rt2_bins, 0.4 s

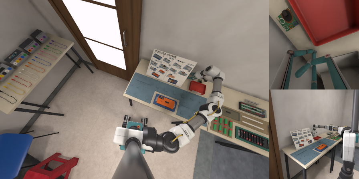R 716 -544 9, 25 13 -96, -33 94 4, 28, tips 0 -10 198, -38 -21 122, -8 4 199. Base. Camera 124 -2 947, 35 6 -93, 15 -99 -1

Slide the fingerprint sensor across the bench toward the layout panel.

0 119 129 128 134 149 127 216 128 131 130 128 128 128 128 128 128 128 128 128
